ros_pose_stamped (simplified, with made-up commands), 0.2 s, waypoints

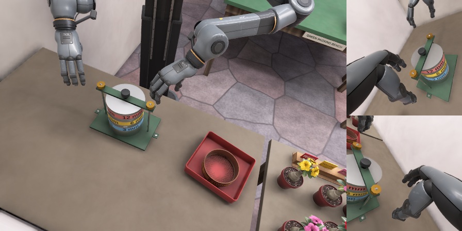R 452 -286 1054, 16 3 -99, 96 23 16, 75, tips 16 1 123, 28 93 125, 6 93 124, -17 93 121. L 504 7 1060, 5 -8 -100, -47 88 -10, 75, tips 17 -1 124, 28 -92 125, 6 -92 125, -17 -92 121. Base. Camera 1005 -62 1639, -56 13 -82, 2 99 14
right_pose: {position: {x: 0.4518, y: -0.2855, z: 1.0540}, orientation: {x: 0.619, y: 0.781, z: 0.062, w: 0.054}}
right_gripper: {position: 0.0754}
right_thumb: {thumb_x: 0.0165, thumb_y: 0.0008, thumb_z: 0.1233}
right_index: {index_x: 0.0278, index_y: 0.0926, index_z: 0.1246}
right_middle: {middle_x: 0.0056, middle_y: 0.0927, middle_z: 0.1245}
right_ring: {ring_x: -0.0167, ring_y: 0.0925, ring_z: 0.1213}
left_pose: {position: {x: 0.5041, y: 0.0067, z: 1.0597}, orientation: {x: -0.241, y: 0.969, z: -0.046, w: 0.014}}
left_gripper: {position: 0.0746}
left_thumb: {thumb_x: 0.0167, thumb_y: -0.0013, thumb_z: 0.1239}
left_index: {index_x: 0.0277, index_y: -0.0924, index_z: 0.1250}
left_middle: {middle_x: 0.0056, middle_y: -0.0924, middle_z: 0.1248}
left_ring: {ring_x: -0.0167, ring_y: -0.0924, ring_z: 0.1212}
base: {forward: 0.0000, left: 0.0000, turn_left: 0.000}

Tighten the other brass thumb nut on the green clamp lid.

right_pose: {position: {x: 0.4546, y: -0.2983, z: 1.0583}, orientation: {x: 0.631, y: 0.770, z: 0.071, w: 0.064}}
right_gripper: {position: 0.0755}
right_thumb: {thumb_x: 0.0166, thumb_y: 0.0010, thumb_z: 0.1235}
right_index: {index_x: 0.0281, index_y: 0.0924, index_z: 0.1246}
right_middle: {middle_x: 0.0056, middle_y: 0.0928, middle_z: 0.1243}
right_ring: {ring_x: -0.0163, ring_y: 0.0928, ring_z: 0.1213}
left_pose: {position: {x: 0.4967, y: 0.0369, z: 1.0648}, orientation: {x: -0.304, y: 0.950, z: -0.072, w: 0.026}}
left_gripper: {position: 0.0744}
left_thumb: {thumb_x: 0.0169, thumb_y: -0.0019, thumb_z: 0.1239}
left_index: {index_x: 0.0275, index_y: -0.0918, index_z: 0.1249}
left_middle: {middle_x: 0.0056, middle_y: -0.0920, middle_z: 0.1248}
left_ring: {ring_x: -0.0165, ring_y: -0.0920, ring_z: 0.1212}
